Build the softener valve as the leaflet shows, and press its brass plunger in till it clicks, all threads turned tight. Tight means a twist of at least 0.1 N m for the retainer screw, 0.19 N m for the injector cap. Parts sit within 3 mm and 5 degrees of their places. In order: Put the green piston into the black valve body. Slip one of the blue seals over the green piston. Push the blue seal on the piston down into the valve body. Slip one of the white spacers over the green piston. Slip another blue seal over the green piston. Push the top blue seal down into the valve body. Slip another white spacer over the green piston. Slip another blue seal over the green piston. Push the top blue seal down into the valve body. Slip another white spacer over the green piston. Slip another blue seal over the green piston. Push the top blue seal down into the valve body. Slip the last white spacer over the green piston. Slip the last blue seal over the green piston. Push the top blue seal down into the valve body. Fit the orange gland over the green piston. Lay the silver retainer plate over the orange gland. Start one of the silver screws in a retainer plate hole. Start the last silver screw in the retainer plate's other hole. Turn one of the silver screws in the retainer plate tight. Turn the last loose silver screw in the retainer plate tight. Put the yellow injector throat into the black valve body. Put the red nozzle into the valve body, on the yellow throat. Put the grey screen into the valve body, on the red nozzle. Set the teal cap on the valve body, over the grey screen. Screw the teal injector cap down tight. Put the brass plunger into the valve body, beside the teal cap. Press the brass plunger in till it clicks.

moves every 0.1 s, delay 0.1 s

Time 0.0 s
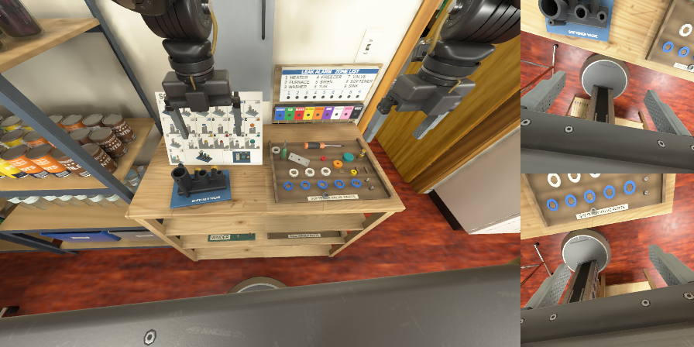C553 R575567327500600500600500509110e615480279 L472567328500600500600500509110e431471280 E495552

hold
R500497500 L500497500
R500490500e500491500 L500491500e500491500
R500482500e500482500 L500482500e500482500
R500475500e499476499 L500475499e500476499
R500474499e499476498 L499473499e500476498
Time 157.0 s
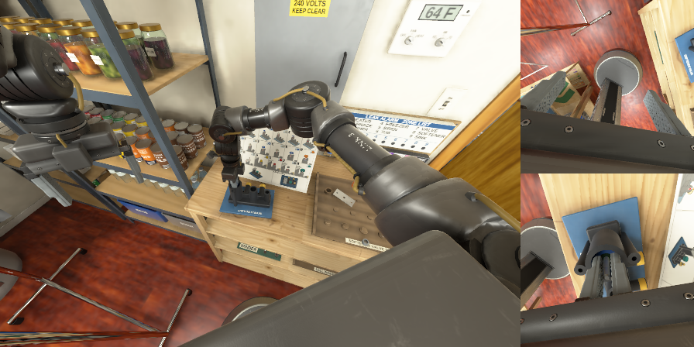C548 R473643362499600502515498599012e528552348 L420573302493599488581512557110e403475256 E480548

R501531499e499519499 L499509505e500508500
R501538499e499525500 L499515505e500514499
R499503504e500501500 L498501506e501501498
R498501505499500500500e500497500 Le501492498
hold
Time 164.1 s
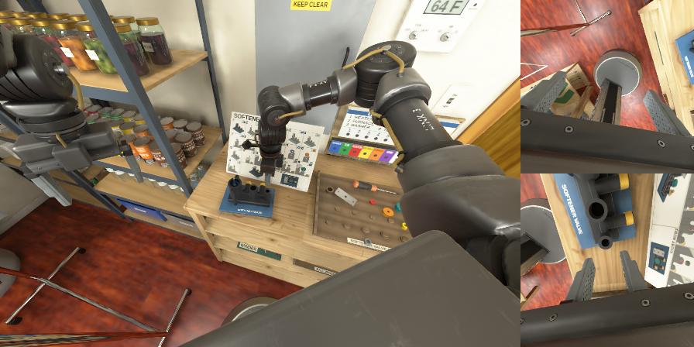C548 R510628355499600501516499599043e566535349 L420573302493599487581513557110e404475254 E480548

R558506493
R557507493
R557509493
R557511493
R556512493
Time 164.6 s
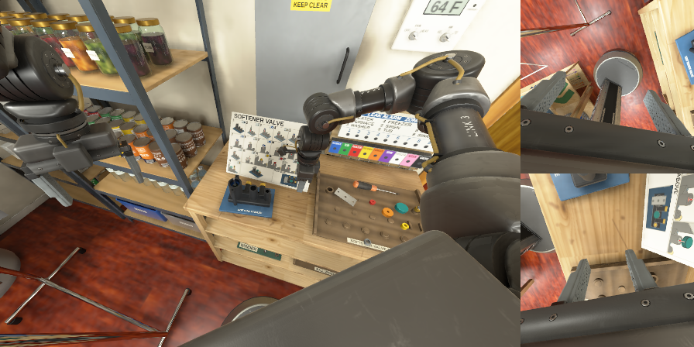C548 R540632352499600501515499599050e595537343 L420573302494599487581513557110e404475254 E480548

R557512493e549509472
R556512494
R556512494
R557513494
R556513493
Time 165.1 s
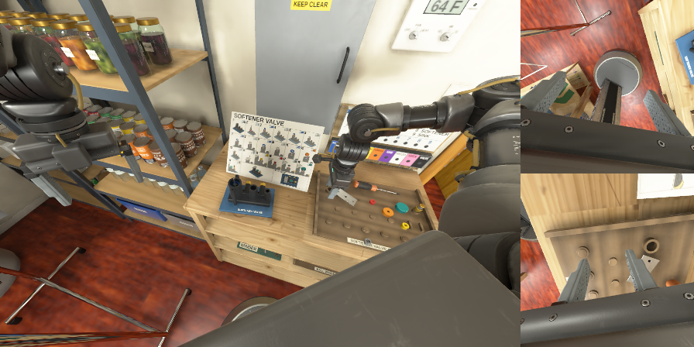C548 R569637349499600501515499599050e621543328 L420573302493599487581513557110e404475254 E480548

R556512493
R557512494500500499500
R556512494
R556513493
R555512493
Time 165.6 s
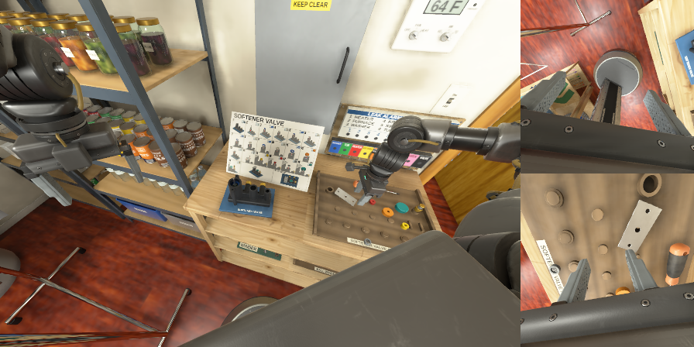C548 R599644346500600501515499599050e639551307 L420573302493599487581513557110e404475254 E480548

R553512494
R548510495
R542509496
R534507496
R528506497
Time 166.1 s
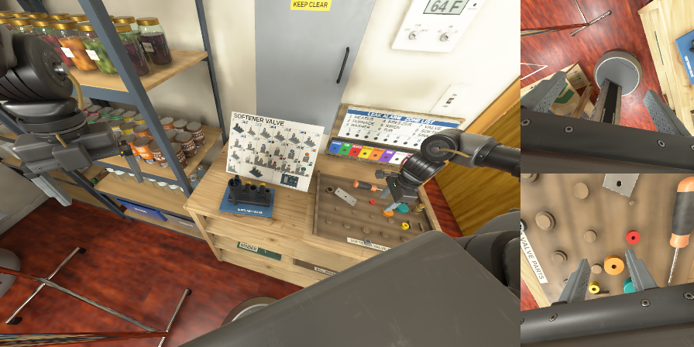C548 R625650343500600501515499599050e647556292 L420573302493599487581513557110e404475254 E480548

R520504498
R512503499 L500500500
R506501499
hold
hold
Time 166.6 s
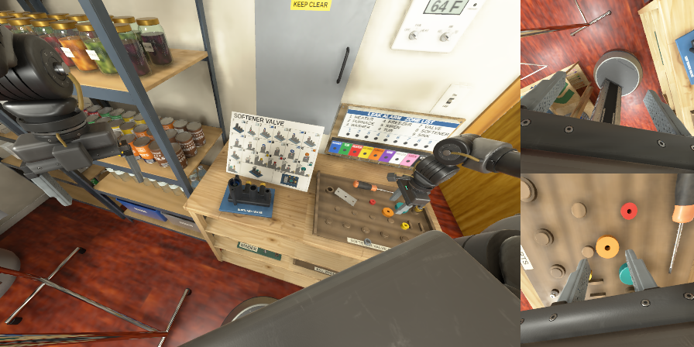C548 R634652342500600501515499599050e648557288 L420573302493599487581513557110e404475254 E480548

hold
hold
R500501500500501500500
R500501500500503500500
R500503500500507500500
R499504501500510500500
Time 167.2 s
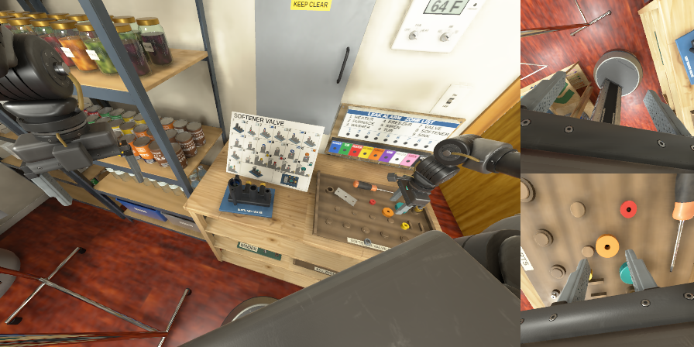C548 R635652341500600501518499598050e648557288 L420573302493599487581513557110e404475254 E480548

R499506501500514500500
R499506501500516500500
R500507500500518500500
R500507500500518500500
R500507500500518500500
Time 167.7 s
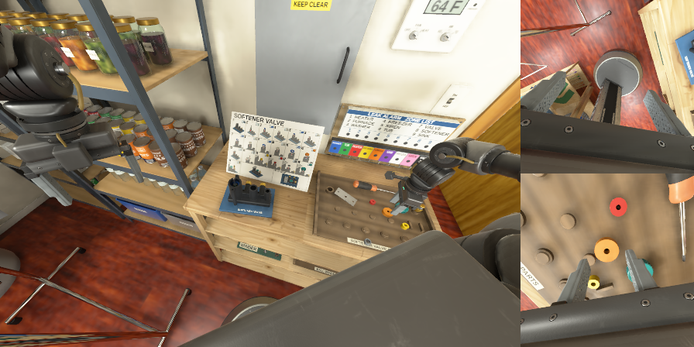C548 R634656342500600501544499590050e648557290 L420573302493599487581513557110e404475254 E480548

R500507500500518500500
R500507500500516500500
R499506500500515500500
R499505500500513500500
R500505500500512500500
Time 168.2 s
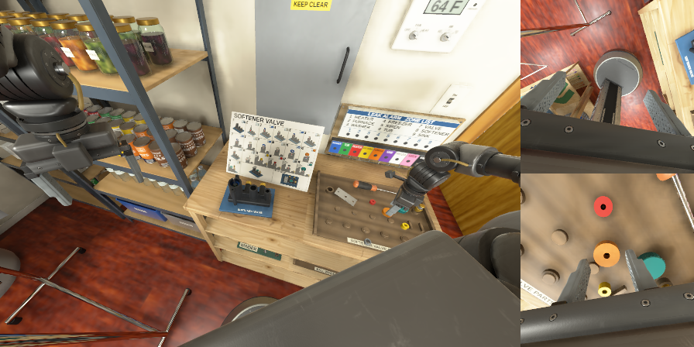C548 R634659342501600500569499573050e647557292 L420573302493599487581513557110e404475254 E480548

R500504500500510500500
R500504500500508500500
R500507500
R500510500
R500509499
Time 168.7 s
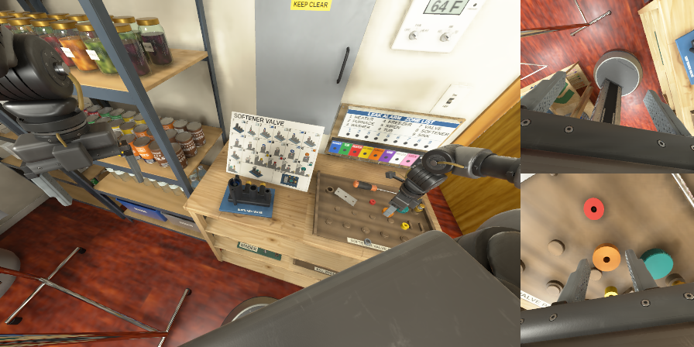C548 R634662342501600500578499563050e646557294 L420573302493599487581513557110e404475254 E480548

R499506500
hold
hold
R500500500500501500500
hold
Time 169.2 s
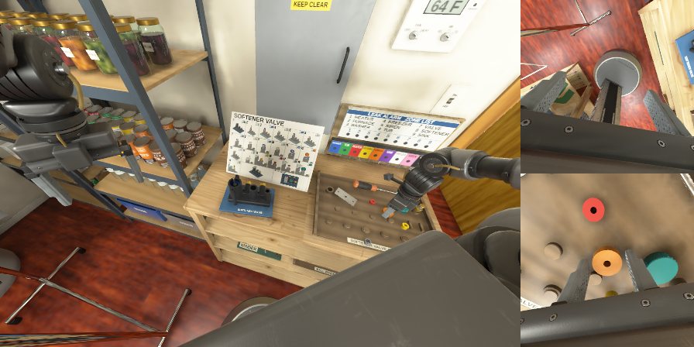C548 R634665342501600500578499563050e646557295 L420573302493599487581513557110e404475254 E480548

hold
R500500499500500500494
hold
hold
R500499500500500500494
hold
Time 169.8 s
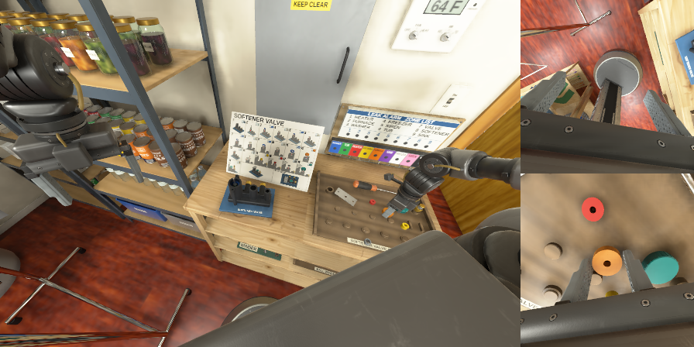C548 R634665342501600500578499562044e646557295 L420573302493599487581513557110e404475254 E480548

R500500500500500500494
R500500500
R500500500500500500494
R500497500
R500494500
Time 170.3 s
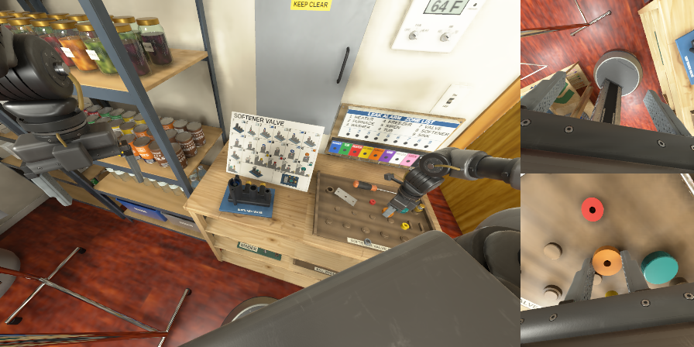C548 R634665342500600500578500562038e646557295 L420573302493599487581513557110e404475254 E480548

R499487500500499500500
R498479500
R491471501500498500500
R479466502500496500500
R465467503500494500500
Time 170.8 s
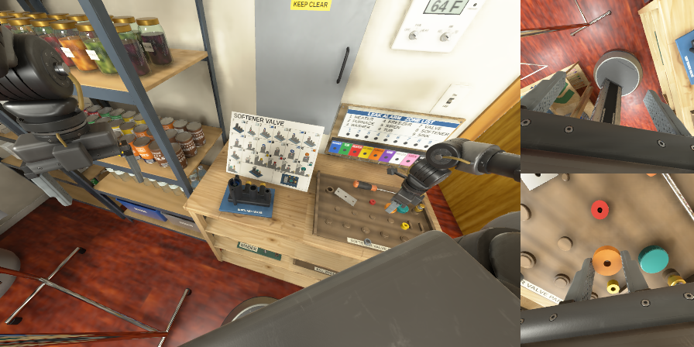C548 R632655342500600500577499564038e647556291 L420573302493599487581513557110e404475254 E480548

R454473504500493500500
R448480506500492500500
R446486506499492500500
R445488506499493500500
R445488506500493501500
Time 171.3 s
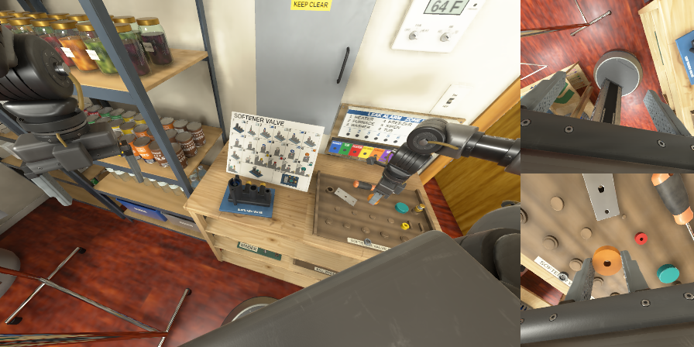C548 R607643345501600501568499574038e644554299 L420573302493599487581513557110e404475254 E480548

R445488506500493501500
R444488506500492501500
R445488505499492500500e469489540
R445488506500493500500e464482540
R446488507500493500500e459479539
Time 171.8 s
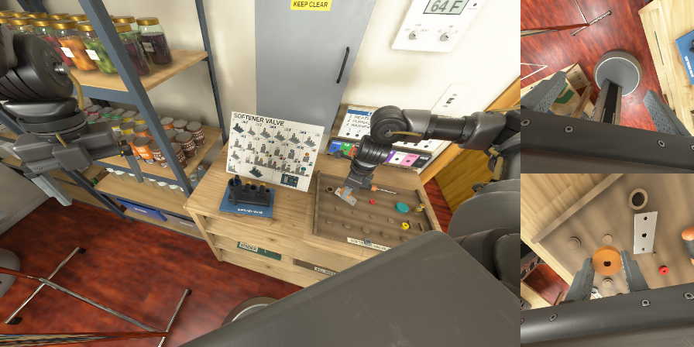C548 R579637348501600501557499582038e631550319 L420573302493599487581513557110e404475254 E480548

R445488506500493500500e456482537
R445488505500493500500e453481534
R445488505500493501500e450480530
R446488506500492501500e449482526
R446489506500492500500e449488523
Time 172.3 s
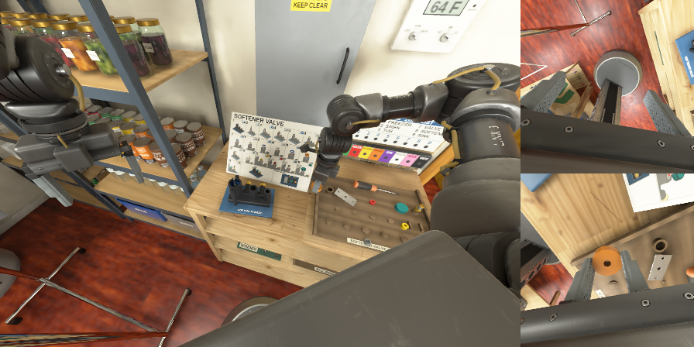C548 R550631351501600501546499589038e607540337 L420574302493599487581513557110e404475254 E480548

R444490507500493500500e449489520
R445492506500493500500e448492517
R444493507500493501500e448495514
R444496507500493500500e446495511
R445498507500493500500
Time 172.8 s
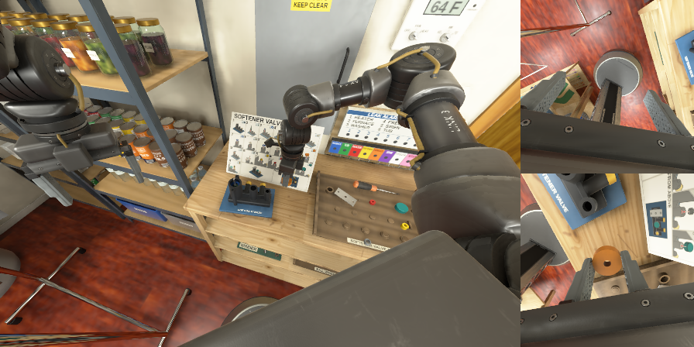C548 R521627354501600500534499594038e580535347 L420574302493599487581513557110e404475254 E480548

R446499507500492500500
R447499507500493501500
R450500507501493501500
R455499507501494500500
R460500506501495500500
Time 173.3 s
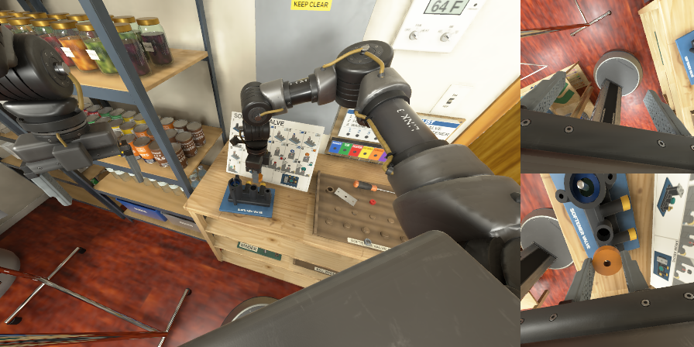C548 R494626358500600501522499598038e552534349 L420573302493599487581513557110e404475254 E480548

R467500504500496500500
R472500503500496501500e472499494
R478500503500497501500
R481500503501498500500
R485502502500499500500
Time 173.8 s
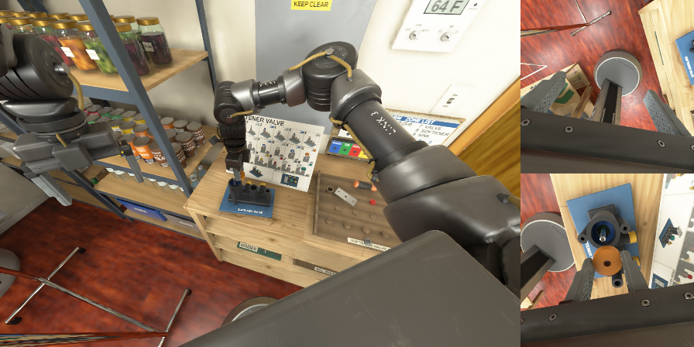C548 R479626360500600500515499599038e535535346 L420573302493599487581513557110e404475254 E480548

R486503502
R489504502
R494504501
R499504500
hold
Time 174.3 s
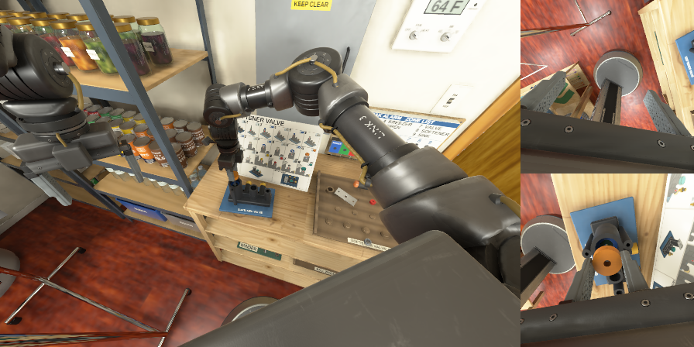C548 R473628360500600500515500599038e528537345 L420573302493599487581513557110e404475254 E480548

hold
hold
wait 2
R500501500
R501503500
R501506499
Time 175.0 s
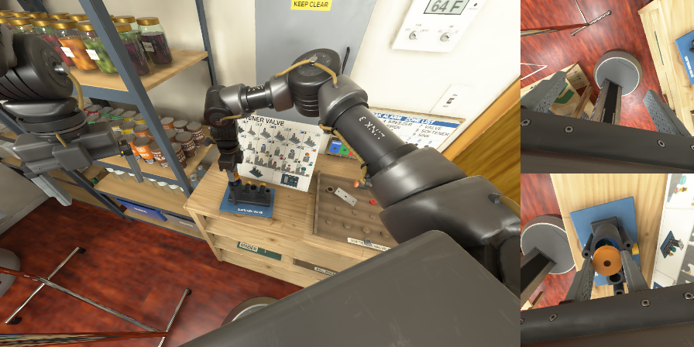C548 R473629360500600500515499599038e528537345 L420573302493599487581513557110e404475254 E480548

R500507500
R500507500
R500506500
R500506500
R500507500
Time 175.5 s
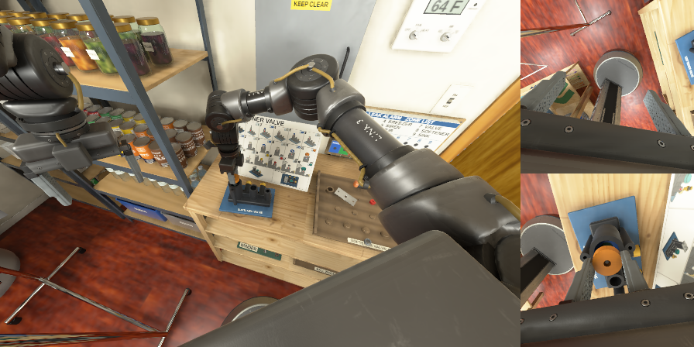C548 R473632360500600500515499599038e528540345 L420573302493599487581513557110e404475254 E480548

R500507500
R500507500
R500506500
R500504500
hold
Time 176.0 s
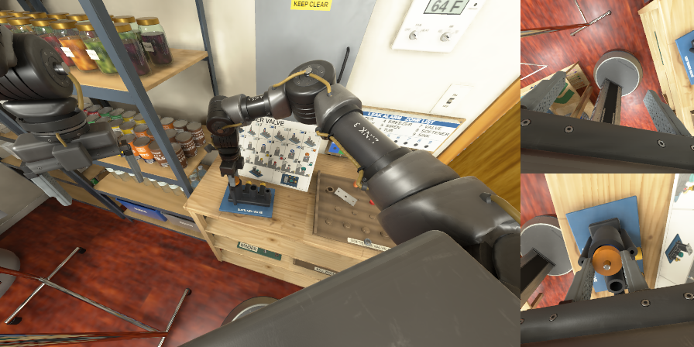C548 R473636360500600500515500599038e528542345 L420573302493599487581513557110e404475254 E480548

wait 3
R500501499
R500502499
R500503500
R500503500
R501503500
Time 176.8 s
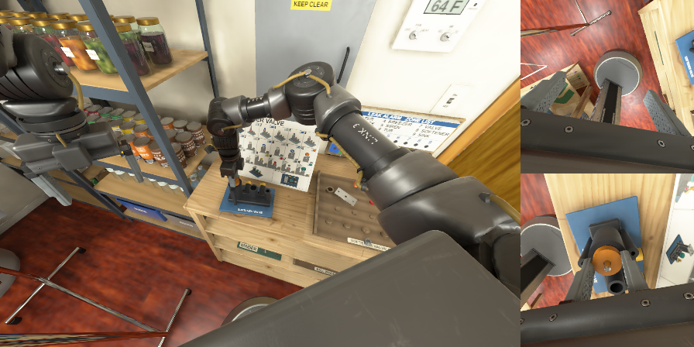C548 R473637360500600501515499599038e527543345 L420573302493599487581513557110e404475254 E480548

R501503500
R501503500
hold
hold
hold
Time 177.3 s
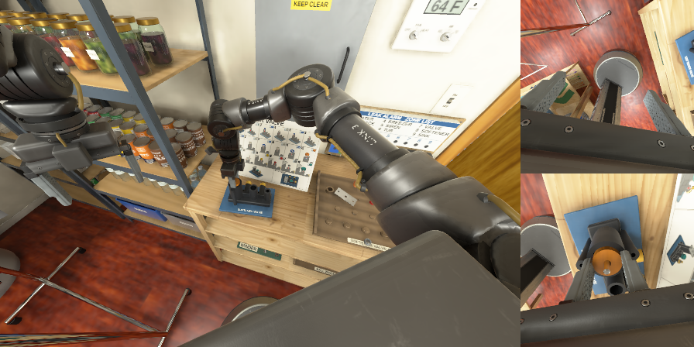C548 R473638360500600500515499599038e528544345 L420573302493599487581513557110e404475254 E480548

R500500500500500500510
hold
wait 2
R500498499
R500494499
R500487500
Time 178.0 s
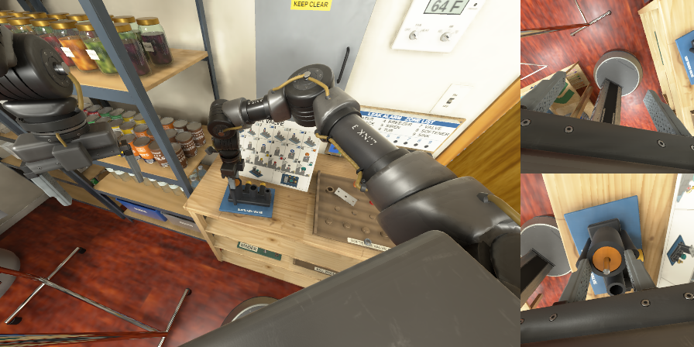C548 R473638360500600500515500599048e528544345 L420573302493599487581513557110e404475254 E480548

R500479500
R509476499500498500500
R525478496500495500500e527479505
R542485494500492500500e542481508
R552494493500491500500e549487508
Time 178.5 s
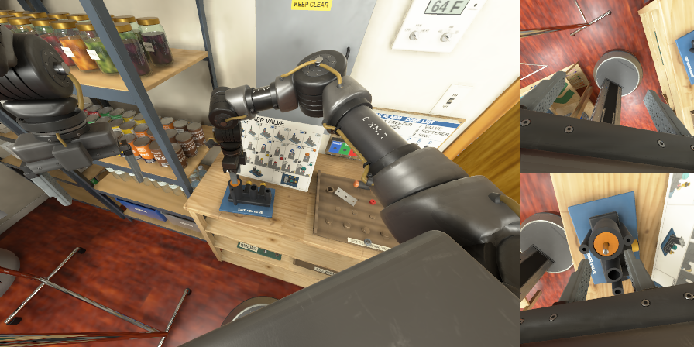C548 R478628360500600501511499599048e534537346 L420573302494599487581512557110e404475254 E480548

R557500493500490500500
R557502492500489500500
R556502492499489500540
R556503492499490499540
R556504494500490499540
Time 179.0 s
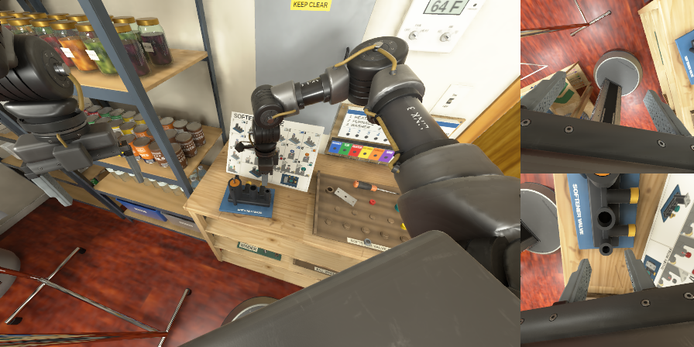C548 R506628356500600501493499600048e561533349 L420573302493599487581513557110e404475254 E480548

R556506496500489500540e552501492
R557508499499489500535e551503489
R557511501499489499500e550505487
R556514502500490499500e547510485
R554515505500490500500e546512483
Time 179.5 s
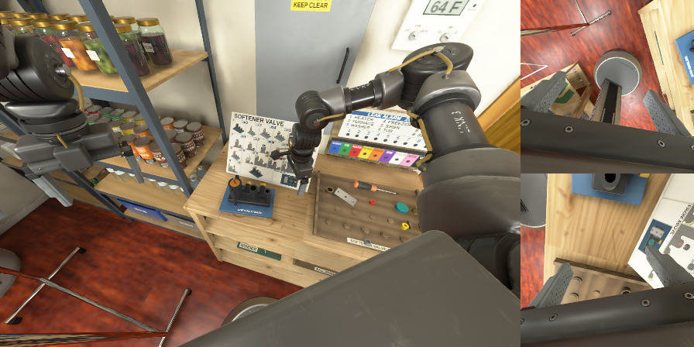C548 R535631355500600500474500597104e588535345 L420574302493599487581513557110e404475254 E480548

R553516507500490500500
R554517508500489500500e543519479
R555519508500489499500e540520478
R554518508500489500500e538518476
R552517508500490500500e534519476
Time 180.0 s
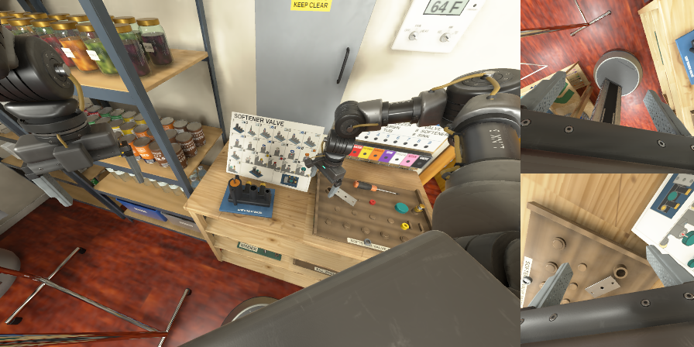C548 R563640358500600500456500590104e612543335 L420573302493599487581513557110e404475254 E480548

R550516507501490500500
R546515506501491499500
R541513506500492499500
R533511505500493500500
R526509504500494500500e511509490
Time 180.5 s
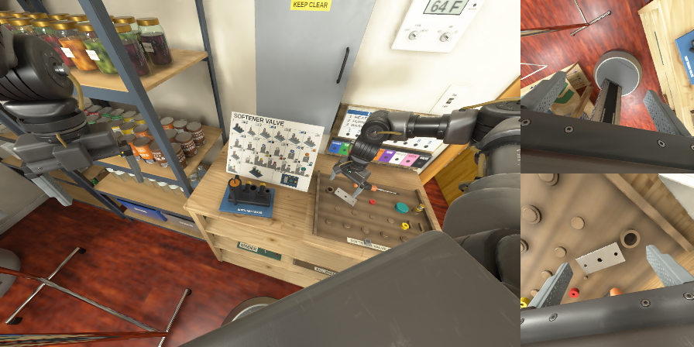C548 R588648362500600500442500581104e626550324 L420573302493599488581513557110e404475254 E480548

R519506503500496500500
R512504502
R506502501501499500500
hold
hold
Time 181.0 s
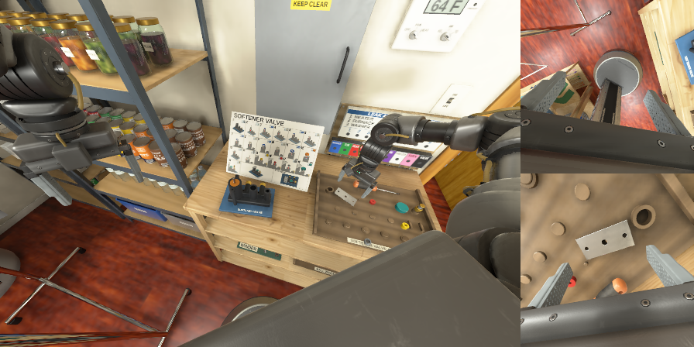C548 R598651363499600500436500577104e629552320 L420573302493599487581513557110e404475254 E480548

hold
hold
R500499500500478499500
R500499500500456499500
R500500500500446500500
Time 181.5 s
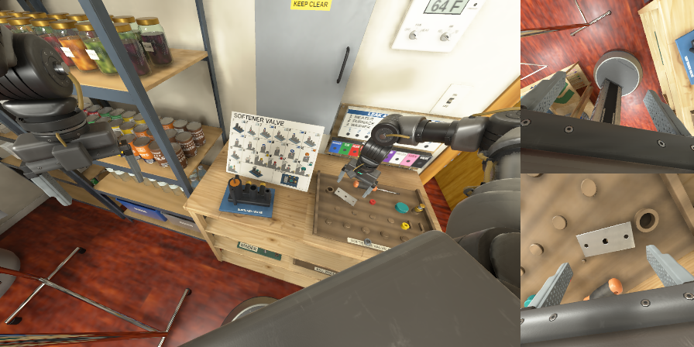C548 R598651363500600501422500563104e629552320 L420573302493599487581513557110e404475254 E480548

R500500500500446500500
R500500500500445500500
R500500500500445500500
R500500500500445500500
R500499500500449499500
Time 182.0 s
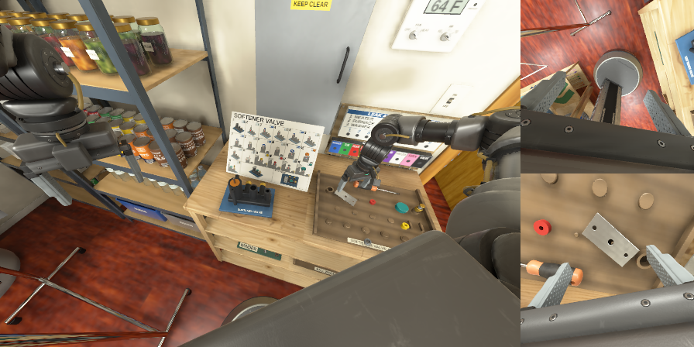C548 R598651363500600500404500471104e629552321 L420573302493599487581513557110e404475254 E480548

R499499500500467500500
R499500500500487500500
R500500499
hold
hold
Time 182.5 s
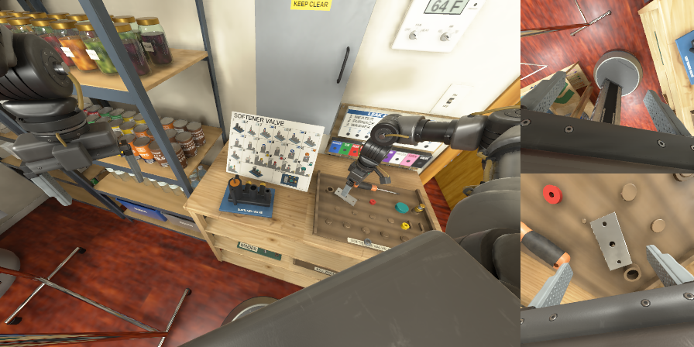C548 R598651363500600500423500436104e629552321 L420573302493599487581513557110e404475254 E480548

hold
R500502500501499501460
R499505499501498502460
R499509496502496503460
R498513495504494504460
R499515495505493504471
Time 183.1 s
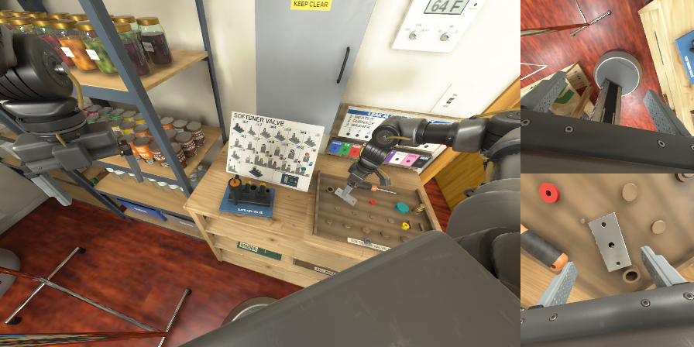C548 R597653363498600502425499434083e630552319 L420573302493599487581513557110e404475254 E480548

R499515497505493504500
R498514498504494504500
R498513499503495503500
R498512500502497502500
R499511501
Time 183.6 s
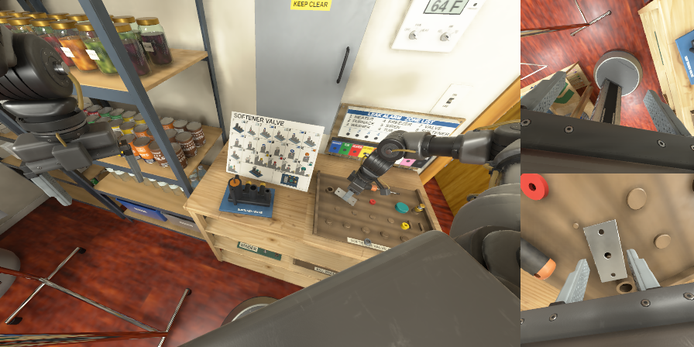C548 R596661361490599508433500426054e633556316 L420573302493599487581513557110e404475254 E480548

R499508501
R499505501
hold
hold
R500500499
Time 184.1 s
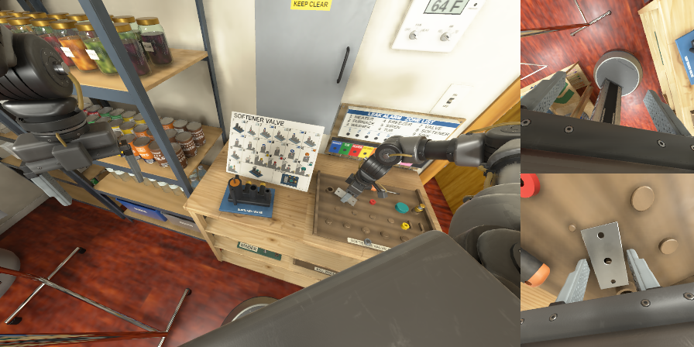C548 R596665362489599509434500425054e632557317 L420573302493599487581513557110e404475254 E480548

hold
hold
R500500500500500500460
R500500500500500500460
R500500500500500500460
R500499500500500500460
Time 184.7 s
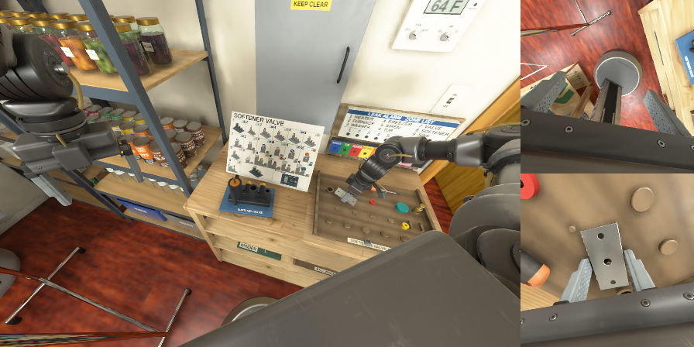C548 R596665362489599509434500425044e632557317 L420573302493599487581513557110e404475254 E480548

R500499500500500500490
R500499500500500500490
R500500500500500500490
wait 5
R500496500
R500491499
R501483498500501500500
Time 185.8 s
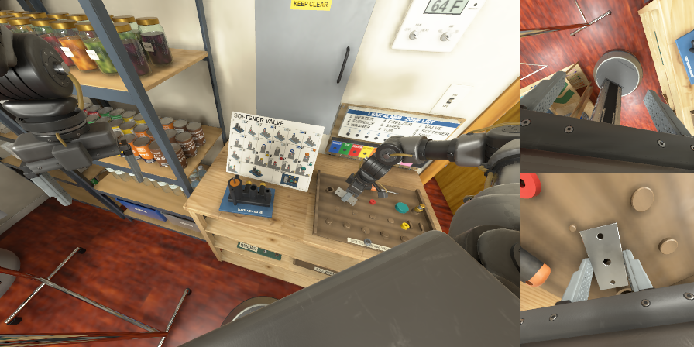C548 R596664362489599509434500425043e633557316 L420573302493599487581513557110e404475254 E480548

R499475497500502500500
R488467496499505500500
R474465494498509500500
R461468494497511499500
R452474494497512499500
